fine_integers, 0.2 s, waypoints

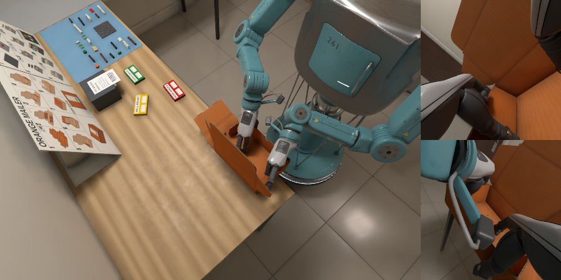R 452 -51 19, -10 10 -99, 93 37 -6, 82, tips 15 3 124, 21 101 126, 5 100 122. L 513 108 50, 44 30 -84, -79 -31 -53, 77, tips 25 17 121, 20 -42 63, 4 -106 125. Base. Camera 801 226 892, -24 -38 -89, -77 63 -6
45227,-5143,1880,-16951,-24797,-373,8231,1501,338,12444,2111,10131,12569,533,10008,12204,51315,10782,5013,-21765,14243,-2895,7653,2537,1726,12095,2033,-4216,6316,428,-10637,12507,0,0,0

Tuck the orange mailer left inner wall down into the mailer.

44618,-5451,-290,-16683,-24334,563,8294,1445,375,12450,2103,10062,12573,449,10113,12495,51490,12284,5261,-21043,14125,-2134,7191,1333,1273,12212,2033,-4217,6399,431,-10681,12518,-13,16,6
